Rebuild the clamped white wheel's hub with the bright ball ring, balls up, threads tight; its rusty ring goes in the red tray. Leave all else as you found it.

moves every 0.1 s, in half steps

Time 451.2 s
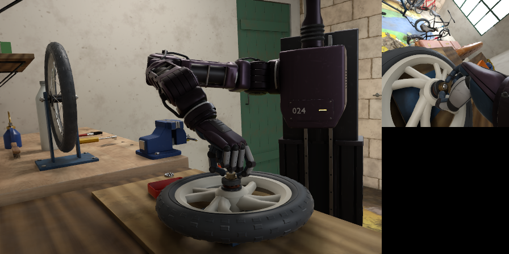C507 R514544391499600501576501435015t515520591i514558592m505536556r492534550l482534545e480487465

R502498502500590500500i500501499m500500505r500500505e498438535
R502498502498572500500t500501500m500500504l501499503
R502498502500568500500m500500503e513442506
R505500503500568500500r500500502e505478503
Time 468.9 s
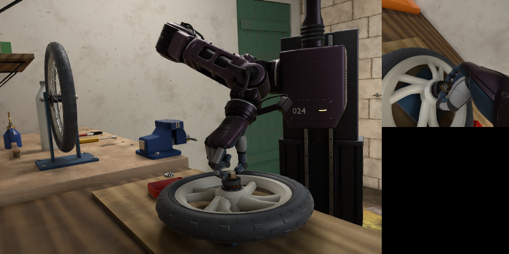C507 R515544392501600500418501442014t514521590i515558592m506537562r491534555l482534549e493469451

R501496504502616502500m500500501e612440423
R502496502500614502500e600468433
R504496501500588502500e569490453
R504498499500544500500
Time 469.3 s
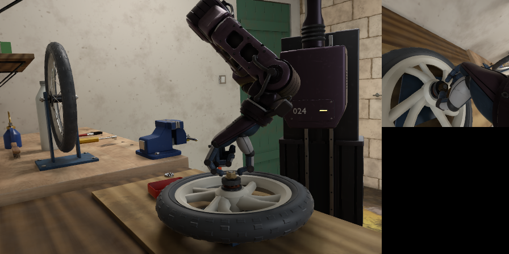C507 R515543392500600499400500510014t514521590i515558592m506537563r491534555l481533549e512461438

hold
hold
hold
Rt501505500i500495500l501499501
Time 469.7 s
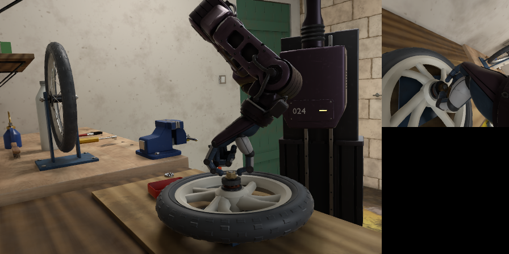C507 R514543392500600499402500521014t514521590i515558592m506537563r491534555l481533549e513461437

R504498501502498500500
R502498502500496500500i500495500
R502498502500496500500t500502500i501495500
R502500502t499497500i500499500
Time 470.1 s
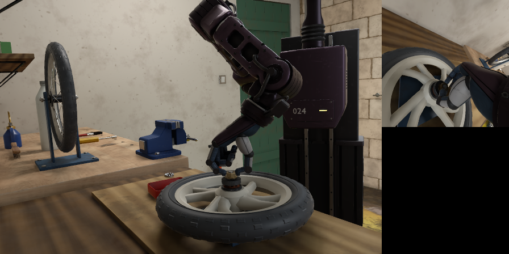C507 R515543392500600500402500519007t515525591i515553592m506537563r491534555l482532550e513461438

R502500500500490502500t500501499i501497498m500500499l500500499
R502500500500452500500t500505497i501494496m500500497r500500497l500500498
R500498500500412500500t500507497i501493496l501500498e471474540
R500498500500394500500m500500497l501500498
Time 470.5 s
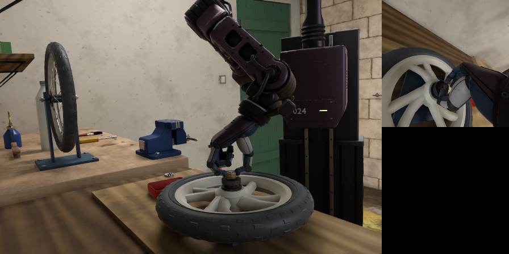C507 R514544392500600500401500485006t514525590i515551591m506537560r491534553l482533549e510458442

R502498502500390500500t501508497i502492497m500500497r500500498l501501498e417514568
R504498499500388498500r500500498l501500498e385556584
R504498499500390498500m500500497r500500498l500500498e385582592
R504498499498390500500i501491496r500500498l500500498e409582590
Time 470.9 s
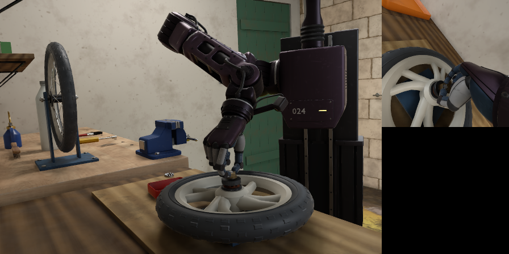C507 R514543392500600501443501418005t515526590i516551592m506537557r492534551l483533546e490467458

R504500499498392500500
R504500499500406500500m500500498r500501498l500501498
R504500499500418498500
R502500502500428498500
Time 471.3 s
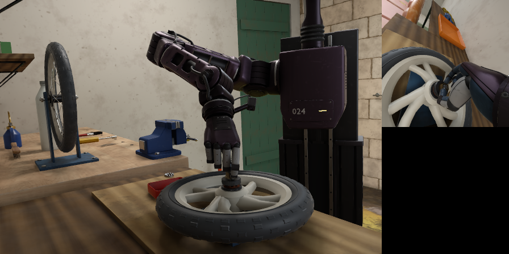C507 R514543392500600501509501400006t514526590i516551592m506537555r492535549l482534544e482473469

R502500500500430500500t501507497m500501498r500501498l500501499
R502498500500432500500
R502498500500432500500
R502500500498424500500
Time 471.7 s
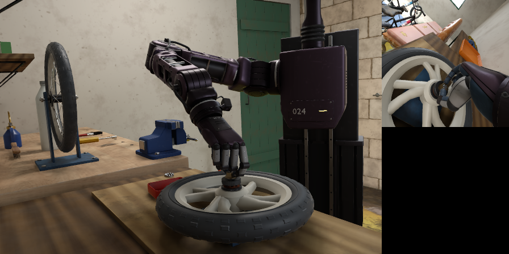C507 R514543391500600501556501417006t515526590i516551592m506538553r492536547l482535543e480480469

R504500501498406500500e502556467
R504500501500396500500
R504500501500388500500
R504498501500412498500e531522437
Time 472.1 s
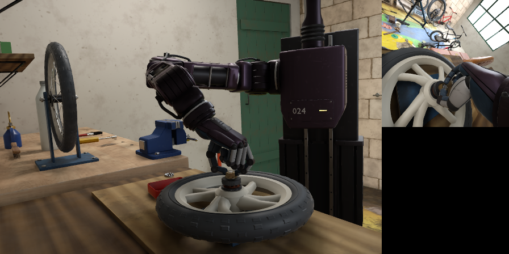C507 R515543391500600500597500475006t515526590i516551592m506538553r492536547l482535543e483490459

R504498501500456500500
hold
R502500502500498502500
hold
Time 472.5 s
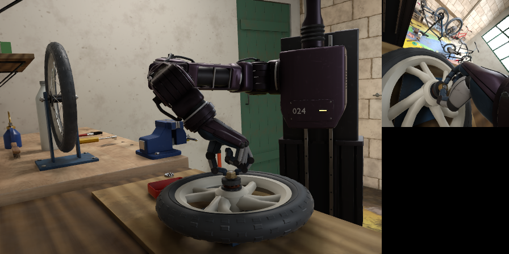C507 R515543391500600500600500494006t515525590i516551592m506538553r492536547l482535543e485491455

hold
Rt500504499i500496498
R502500502500510502500t501500500i500499500
R502500500500548502500t500498500i500502500
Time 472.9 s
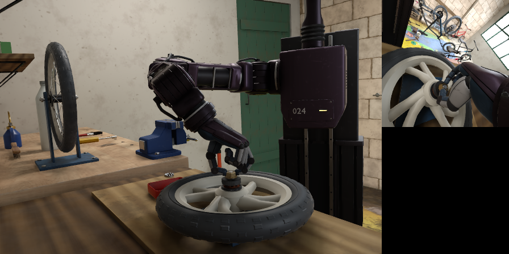C507 R515543391499600500599501487007t515525591i516551592m506538553r492536547l482535543e485491455

R500500500500588500500t500495501i500504500e469478563
R500498502498604500500t499494500i499507500m500499502r500500501l500500501
R500498502498606500500i499507500m500499506r500497503l501498502
R502496500498594500500t499500500i498505500m500498506r500499505l500499504e498436535
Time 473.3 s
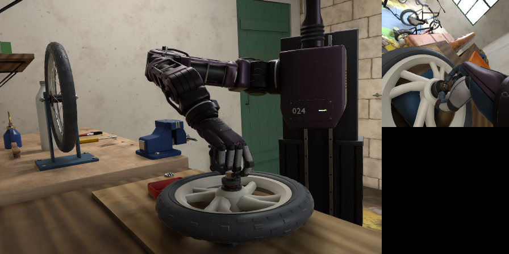C507 R514544391499600501565501424016t514519591i515558592m506537556r492534549l482533544e480484468

R504496499498576498500i499501500m500499506r500499503l500499503
R504498501500566498500t500502500m500500504r500500502e515442503
R503500504500568500500r500500503l500500501e509472503
R503500504500572500500m500501502l500500501e496510503
